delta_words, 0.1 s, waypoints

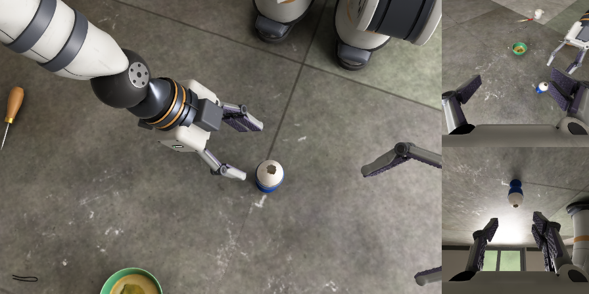R 20 678 204, 62 78 -13, 21 0 98, 66. L 191 555 74, -76 60 -26, -36 -4 93, 120. Camera 857, -1 96 29, 100 1 0

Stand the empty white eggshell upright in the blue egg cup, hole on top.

R left 7 up 20 away 1 tipaway 0 L right 0
